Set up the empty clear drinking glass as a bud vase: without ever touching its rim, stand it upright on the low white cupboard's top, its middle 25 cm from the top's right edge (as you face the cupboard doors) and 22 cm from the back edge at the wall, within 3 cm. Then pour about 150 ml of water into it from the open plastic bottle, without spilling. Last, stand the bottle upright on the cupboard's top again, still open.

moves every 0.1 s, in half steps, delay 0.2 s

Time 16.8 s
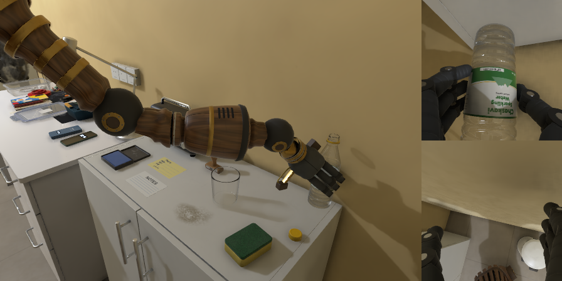C527 R495528218552583481455508411126t500425645i523574647m500574647r477574647e411444172 L576605402568568527463500593054t500536645i523467647m500465647r477469646e453549380

R502500499 L481458488489496498500
R500500500 L461458480480490497500
L450472476473486497500
L448488475470484498500
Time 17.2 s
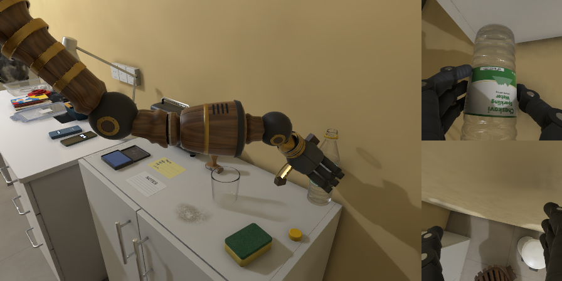C527 R495528218552583481455508411126t500425645i523574647m500574647r477574647e412443172 L573599399568570524461506592054t500536645i523467647m500465647r477469646e446554380

L450498476467482497500
L454500474467484497500
L457502477465484498500
L460500479465484498500
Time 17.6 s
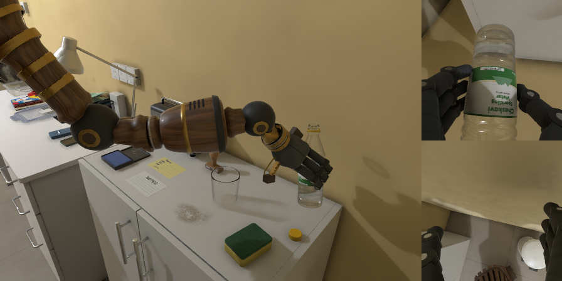C527 R495528218553583481455508411126t500425645i523574647m500574647r477574647e411445172 L562597394566573516450527582054t500536645i523467647m500465647r477469646e436560381

L461500480467484497500
L460500483467482497500
L460500483465482498500
L461500480465484498500
